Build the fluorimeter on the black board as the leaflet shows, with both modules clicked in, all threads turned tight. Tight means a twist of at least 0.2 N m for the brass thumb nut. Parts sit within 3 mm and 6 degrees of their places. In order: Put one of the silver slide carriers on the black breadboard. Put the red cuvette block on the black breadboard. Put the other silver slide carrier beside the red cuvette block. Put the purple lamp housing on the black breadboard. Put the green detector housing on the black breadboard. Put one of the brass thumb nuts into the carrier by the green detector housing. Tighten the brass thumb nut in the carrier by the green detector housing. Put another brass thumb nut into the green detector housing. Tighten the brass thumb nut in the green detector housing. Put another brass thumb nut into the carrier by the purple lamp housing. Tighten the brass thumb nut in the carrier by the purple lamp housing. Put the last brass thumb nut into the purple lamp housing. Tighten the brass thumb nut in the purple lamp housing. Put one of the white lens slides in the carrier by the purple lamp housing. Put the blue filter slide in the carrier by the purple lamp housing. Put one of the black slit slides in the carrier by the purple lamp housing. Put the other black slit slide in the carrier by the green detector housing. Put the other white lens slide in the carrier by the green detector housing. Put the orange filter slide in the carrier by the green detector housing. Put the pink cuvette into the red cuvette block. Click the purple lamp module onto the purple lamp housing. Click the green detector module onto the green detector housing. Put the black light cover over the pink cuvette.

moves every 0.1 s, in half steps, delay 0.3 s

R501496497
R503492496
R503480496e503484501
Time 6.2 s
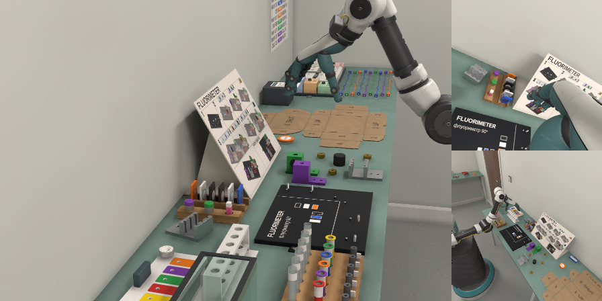C520 R546592582500600500416500554096t515488623i521606624m504606625r487607622l472604602e618605572

R503466496e506468499
R503450496501500502500e509450500
R504440495e511440499
R504440495e511438499
R503442496502500499500e510436497
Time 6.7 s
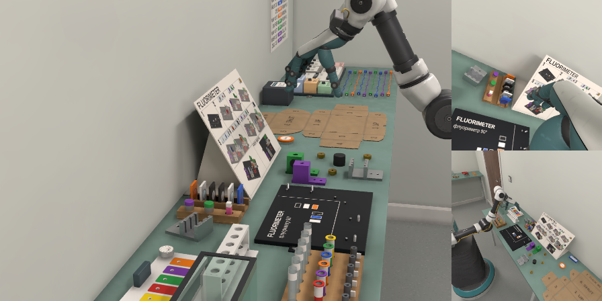C520 R546588582500600500416500554096t515488623i521606624m504606625r487607622l472604602e618602572

R501446497e510440497
R501446497503502501500e509444495
R503442494e507444496
R505442493501500502500e505448497
R507444492501500502500e505450497
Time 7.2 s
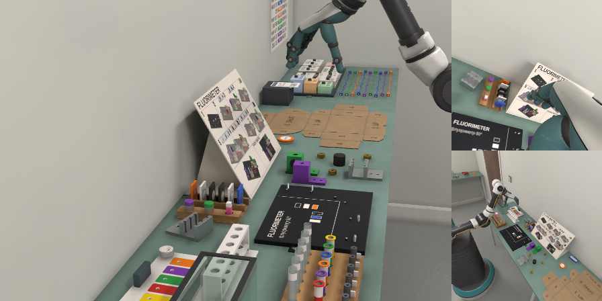C520 R547575582500600501416500554096t515488623i521606624m504606625r487607622l472604602e621588572

R506442494e506450499
R506444494501500502500e505452497
R506440494501500502500e505448497
R506434494502500504500e505444497
R506434494e504442498
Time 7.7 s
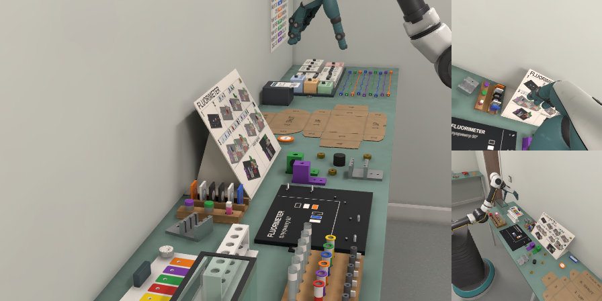C520 R548562581498600501416498555096t515488623i521606624m504606625r487607622l472604602e622575571

R506446494e504452498
R504462495e503464496
R503478496
hold
R500500496
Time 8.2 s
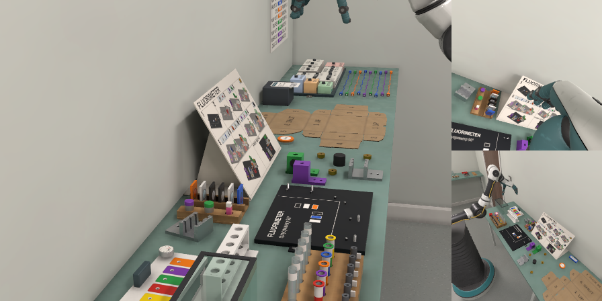C520 R549549580497600502416496554096t515488623i521606624m504606625r487607622l472604602e623563570

hold
hold
hold
hold
R500496500
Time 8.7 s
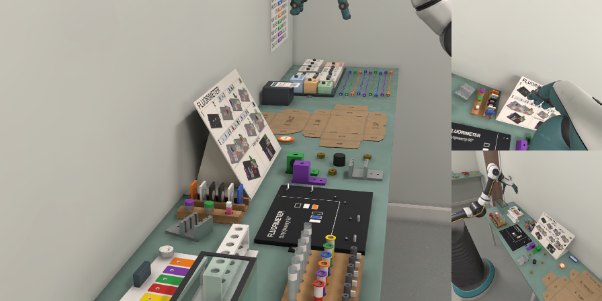C520 R549547580497600502416496554096t515488623i521606624m504606625r487607622l472604602e623560570

R496496502502502504500
R492496507503502505500
R489498508502504508500
R484498513503506510500
R478500519503508514500
R475498525505510518500
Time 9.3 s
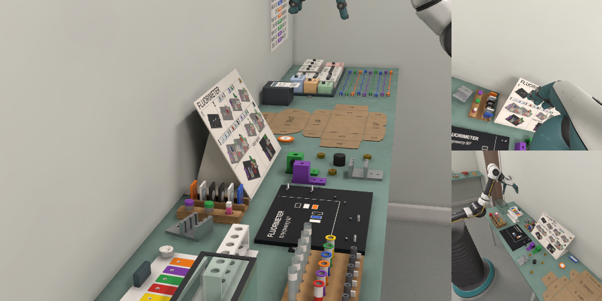C520 R548547582495600503417494555096t515488623i521606624m504606625r487607622l472604602e623561570

R472498529504512520500
R470498533505512522500
R467498536506512524500
R465496540508514527500
R464494543509514529500
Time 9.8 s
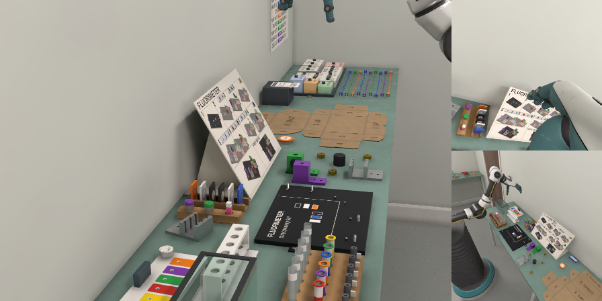C520 R542548588483598507423482561096t515488623i521606624m504606625r487607622l472604602e624563571

R463494545508514532500
R465490549509514534500
R468490550511514537500
R468486550514512538500
R471486548515510540500
